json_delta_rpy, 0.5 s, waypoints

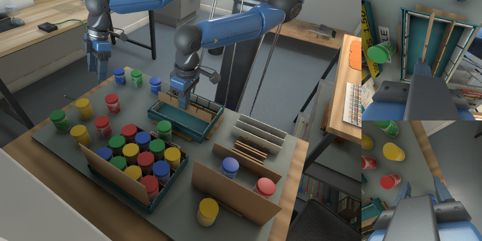R 512 -332 113, 28 -7 -96, -26 -97 0, 62. L 453 -1 82, 0 0 -100, -100 0 0, 2. Base. Camera 899 249 546, -59 -34 -73, -53 85 4

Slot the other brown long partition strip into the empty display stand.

{"right": {"position": {"x": 0.1, "y": 0.3, "z": 0.1}}, "left": {"position": {"x": -0.8, "y": 0.2, "z": -14.1}, "rotation": {"roll": -0.1, "pitch": -0.3, "yaw": 0.0}, "grip": 0.00}}
